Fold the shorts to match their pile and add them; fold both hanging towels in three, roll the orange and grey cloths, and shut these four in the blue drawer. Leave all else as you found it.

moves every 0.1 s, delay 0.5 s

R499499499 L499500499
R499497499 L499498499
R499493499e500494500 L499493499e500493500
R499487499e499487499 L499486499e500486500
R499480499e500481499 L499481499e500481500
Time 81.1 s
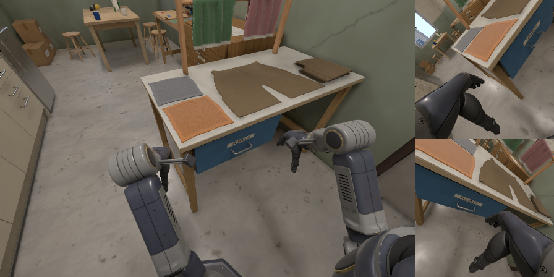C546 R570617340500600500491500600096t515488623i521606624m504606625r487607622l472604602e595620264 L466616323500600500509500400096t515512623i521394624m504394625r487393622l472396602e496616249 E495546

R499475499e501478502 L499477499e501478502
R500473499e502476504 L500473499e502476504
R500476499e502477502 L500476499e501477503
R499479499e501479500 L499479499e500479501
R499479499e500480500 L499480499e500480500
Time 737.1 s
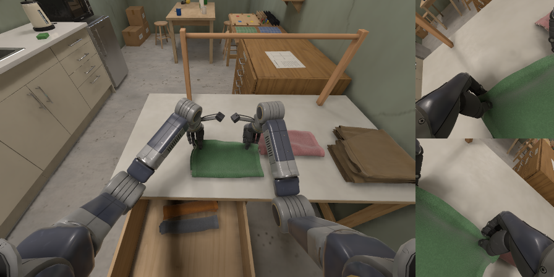C548 R542640364495596472500528596001t515537624i521554626m503552628r487547622l473549609e558621286 L491640365506596472500472404001t517466625i521449626m505451626r487453621l472450610e441611297 E500548

R501486490504500500500 L499486489504500500500
R500485489504500500500 L499486489504500500500
R500485488504500500500 L499486488504500501500
R501485487504500500500 L499486487504500501500
R501485486504500500500 L499486486504500500500
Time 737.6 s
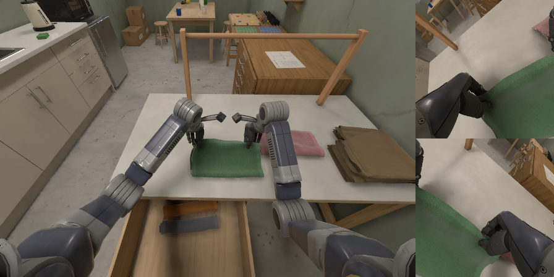C548 R543634360495598479500521598001t515537624i521554626m503552628r487547622l473549609e559623283 L492634362505598479499479402001t517466625i521448626m505451626r487453621l472450610e439613295 E500548

R500486485504500500500 L499486485504500500500
R500486484504500500500i498474487 L499487484503500500500e496501499
R501487483503501500500 L499487484503500500500e496500499
R500487483503501500500 L499487484503500500500
R500487484503500500500 L499487484503500500500
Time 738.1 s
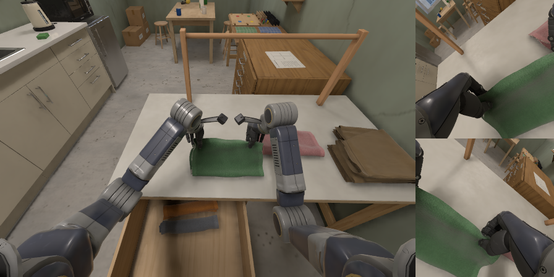C548 R543626354494599487500513599000t515538624i521554626m503552628r487547622l473549609e559625280 L492626355505599487499487401001t517466625i521448626m505451626r487453621l472450610e438615293 E500548

R499487485503500500500 L498487484503500500500
R498486486503500500500 L497487486503500500500
R498486487 L497487488502500500500
R498486488501500499500 L497487488502500501500
R497486490502500499500 L497486490
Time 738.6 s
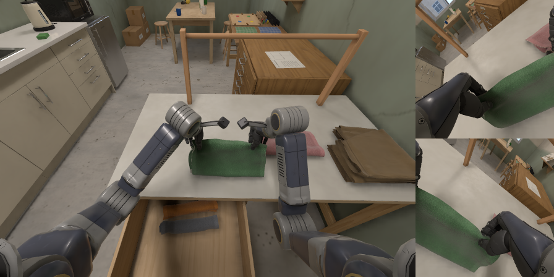C548 R542620347494600494501507600000t515538624i521554626m503552628r487547622l473549609e559627276 L491620348505600493500493400001t517466625i521448626m505451626r487453621l472450610e437616291 E500548

R497486491 L497487491501500500500
R498487491501500500500 L497487491
R498486493501500501500e508494508 L497488492501501500500
R497484496503500501500e532488512 L498489494
R498489494501500500500e552482511 L498490494501500500500
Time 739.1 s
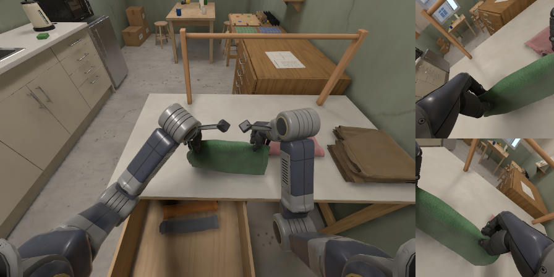C548 R541613341495600498501502600000t515538624i521554626m503552628r487547622l473549609e558626277 L490613342505600498500498400001t517465625i521448626m505451626r487453621l472450610e437615292 E500548

R501497494e540486505
hold
R500500498 L499499499
hold
hold
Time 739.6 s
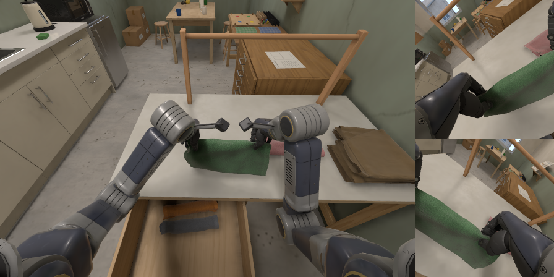C548 R540606338494600502500498600000t515538624i521554626m503552628r487547622l473549609e570621282 L489607338505600500499500400001t517465625i521448626m505451626r487453621l472450610e437613294 E500548

hold
hold
hold
hold
hold
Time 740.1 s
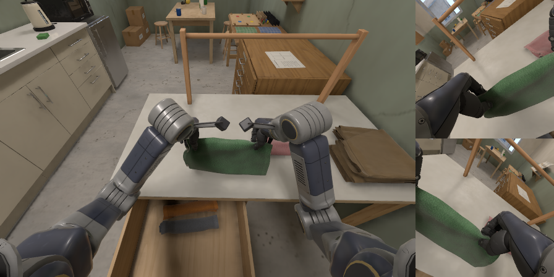C548 R540606337494600501500499600000t515538624i521554626m503552628r487547622l473549609e574620282 L489606338505600500499500400001t517465625i521448626m505451626r487453621l472450610e437613294 E500548

hold
hold
hold
hold
hold
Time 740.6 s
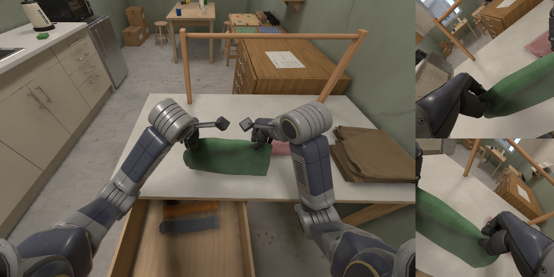C548 R540606337494600501500499600000t515538624i521554626m503552628r487547622l473549609e574620282 L489606338505600500499500400001t517465625i521448626m505451626r487453621l472450610e437613294 E500548

hold
hold
hold
hold
hold
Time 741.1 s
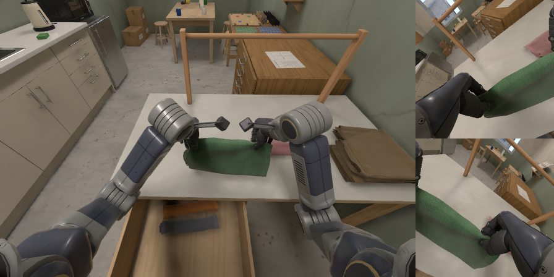C548 R540606337494600501500499600000t515538624i521554626m503552628r487547622l473549609e574620282 L489606338505600500499500400001t517465625i521448626m505451626r487453621l472450610e437613294 E500548

hold
hold
hold
hold
B497502500
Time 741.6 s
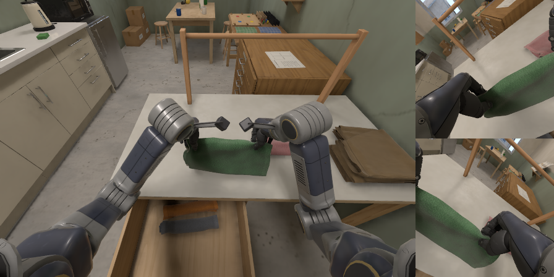C548 R540606337494600501500499600000t515538624i521554626m503552628r487547622l473549609e574620282 L489606338505600500499500400001t517465625i521448626m505451626r487453621l472450610e437613294 E500548

B489506500
B478511499
B467516499
B457520499
B450524499
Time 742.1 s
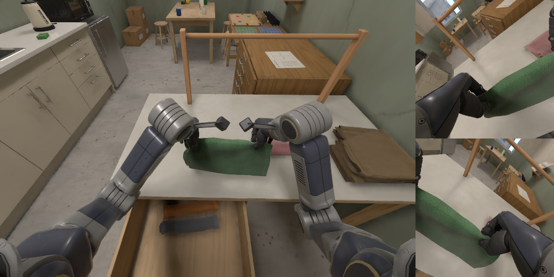C548 R540606336494600500500500600000t515538624i521554626m503552628r487547622l473549609e574620282 L489606337505600500499500400001t517465625i521448626m505451626r487453621l472450610e437613294 E500548

B445526499
B443528499
B443528499
B445527499
B449525499
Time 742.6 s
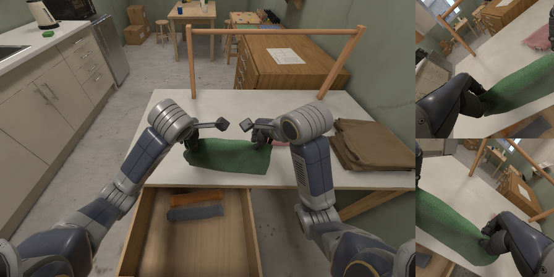C548 R540606336494600501500499600000t515538624i521554626m503552628r487547622l473549609e573620281 L489606337505600500499500400001t517465625i521448626m505451626r487453621l472450610e437613294 E500548

B455522499
R501500501 B463518499
B472513500
B483508500
hold
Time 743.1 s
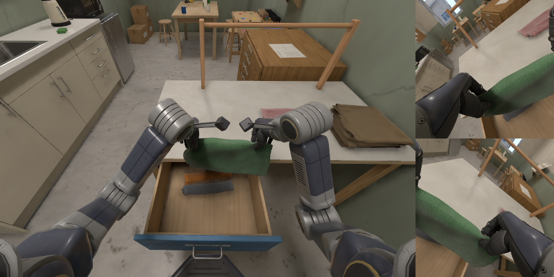C548 R540606337494600501500499600000t515538624i521554626m503552628r487547622l473549609e574620282 L489606338505600500499500400001t517465625i521448626m505451626r487453621l472450610e438613295 E500548

hold
B500500500
hold
hold
hold
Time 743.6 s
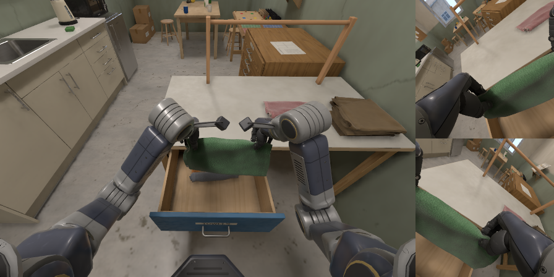C548 R540606337494600501500499600000t515538624i521554626m503552628r487547622l473549609e574620283 L489606338505600501499501400001t517465625i521448626m505451626r487453621l472450610e438613296 E500548

hold
hold
R500500500
hold
hold
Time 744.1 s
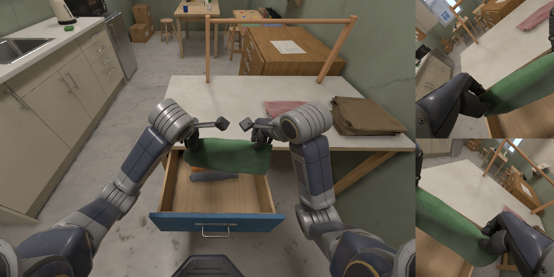C548 R540606337494600501500499600000t515538624i521554626m503552628r487547622l473549609e574620282 L489606338505600500499500400001t517465625i521448626m505451626r487453621l472450610e437613295 E500548

hold
hold
hold
hold
hold
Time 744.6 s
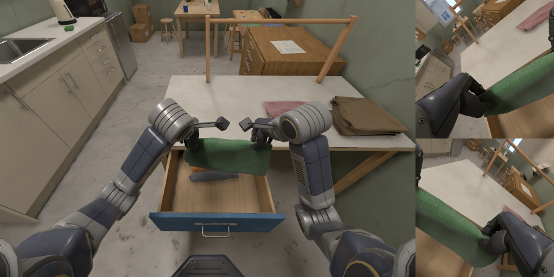C548 R540606337494600501500499600000t515538624i521554626m503552628r487547622l473549609e574620282 L489606338505600500499500400001t517465625i521448626m505451626r487453621l472450610e437613294 E500548

hold
hold
hold
hold
hold
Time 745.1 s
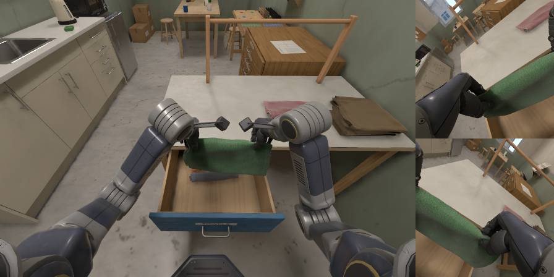C548 R540606337494600501501500600000t515538624i521554626m503552628r487547622l473549609e574620282 L489606338505600500499500400001t517465625i521448626m505451626r487453621l472450610e437613294 E500548

hold
hold
hold
hold
hold
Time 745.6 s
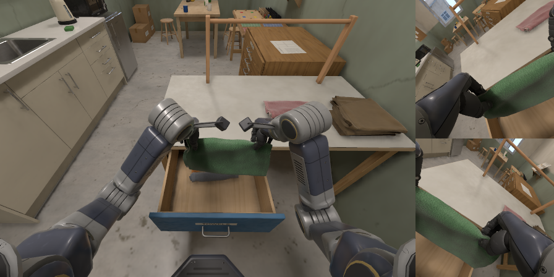C548 R540606337494600501501500600000t515538624i521554626m503552628r487547622l473549609e574620282 L489606338505600500499500400001t517465625i521448626m505451626r487453621l472450610e437613294 E500548

hold
hold
hold
hold
hold
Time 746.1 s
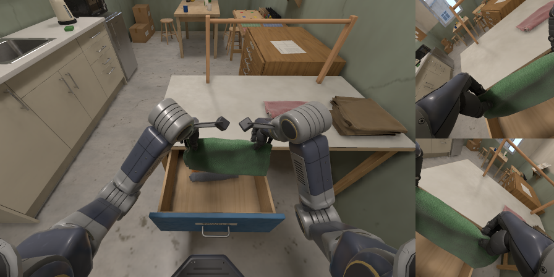C548 R540606337494600501501499600000t515538624i521554626m503552628r487547622l473549609e574620282 L489606338505600500499500400001t517465625i521448626m505451626r487453621l472450610e437613294 E500548

hold
hold
hold
hold
hold
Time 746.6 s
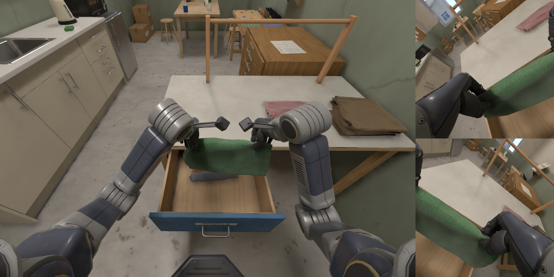C548 R540606337494600501501499600000t515538624i521554626m503552628r487547622l473549609e574620282 L489606338505600500499500400001t517465625i521448626m505451626r487453621l472450610e437613294 E500548

hold
hold
hold
hold
hold
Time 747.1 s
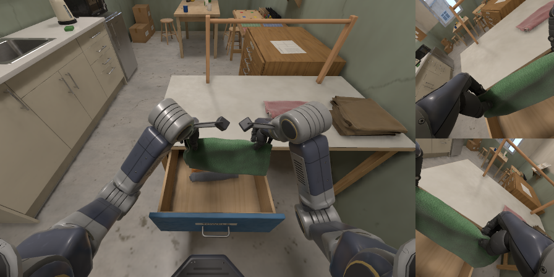C548 R540606337494600501501499600000t515538624i521554626m503552628r487547622l473549609e574620282 L489606338505600500499500400001t517465625i521448626m505451626r487453621l472450610e437613294 E500548

hold
hold
hold
R498503497 L497503496
R495507495 L495507494
R493509494 L493509492
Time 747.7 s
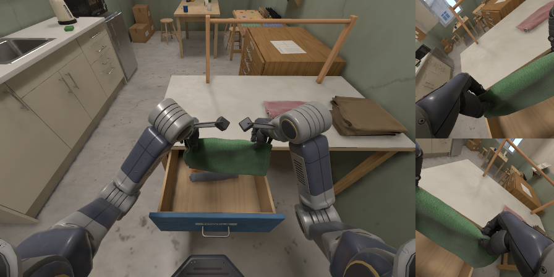C548 R540606337494600501501499600000t515538624i521554626m503552628r487547622l473549609e574620282 L489606338505600500499500400001t517465625i521448626m505451626r487453621l472450610e437613294 E500548

R493510494500499500500 L492510492500499500500
R493511493 L492511491
R493512493 L493512491
R493513493 L493513491
R494515493 L494514491
R495516492 L495516490500499500500
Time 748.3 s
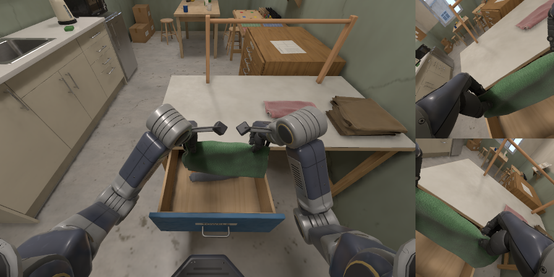C548 R538609335494600500500500600000t515538624i521554626m503552628r487547622l473549609e572623278 L487609335505600500499500400001t517465625i521448626m505451626r487453621l472450610e435617290 E500548

R496516491499499499500 L495517490
R497517491 L496517490
R498518491500500500500 L497518490
R499519490 L498519490
R499519489 L498520490
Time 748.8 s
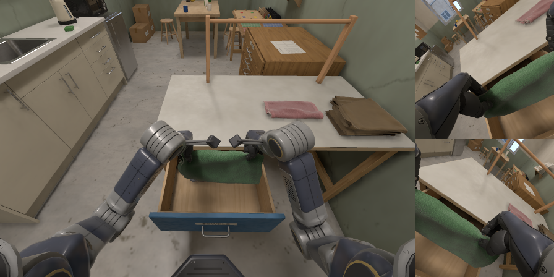C548 R534617332494600500500500600000t515538624i521554626m503552628r487547622l473549609e569628270 L483617331505600500500500400001t517465625i521448626m505451626r487453621l472450610e433624280 E500548

R499520490 L498521491
R499521491 L498521491
R500522491 L499521491
R500522491 L499521492
R500521493 L499521493
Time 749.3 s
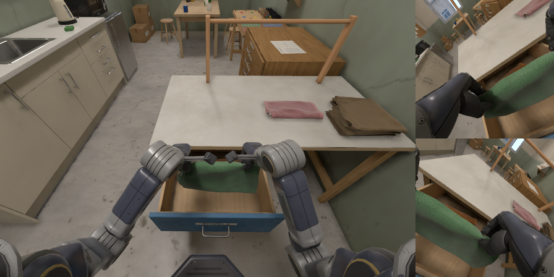C548 R533628327494600500499500600000t515538624i521554626m503552628r487547622l473549609e564634255 L482628326505600500501500400001t517465625i521448626m505450626r487453621l472450610e434631265 E500548

R500521494 L499521494
R500521494 L499521494
R500522494 L499522494
R500521495 L499521495
R500520496 L499520496e522495472
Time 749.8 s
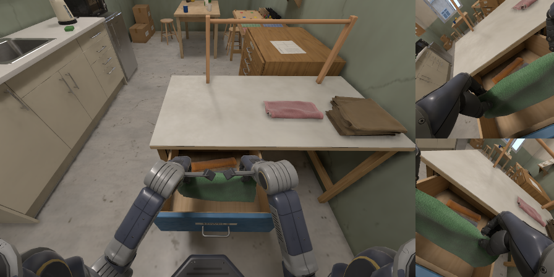C548 R532639323494600499499500600000t515538624i521554626m503552628r487547622l473549609e554636237 L481639322505600500501500400001t517465625i521448626m505450626r487453621l472450610e440635246 E500548

R500520496e485494483 L499520496
R501520496e486494485 L500520496
R500519497e490495488 L500519497
R500518498e493497491 L499518498
R500517499e494497493 L499517499
